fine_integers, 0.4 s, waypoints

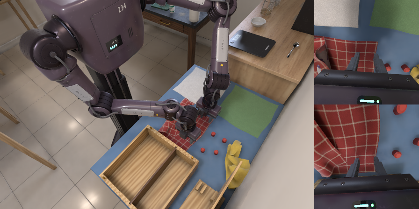R 422 21 36, 0 0 -100, 100 0 0, 37. L 429 176 37, -1 0 -100, 100 0 -1, 37. Base. Camera 647 -332 901, -45 39 -80, 75 65 -10
42162,2092,3620,22193,22205,41,3690,42928,17617,3734,-22150,-22230,74,3682,0,0,0

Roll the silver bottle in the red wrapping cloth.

42335,2078,1347,22197,22199,39,3690,42896,17329,1415,-22165,-22255,9,3682,0,-3,1
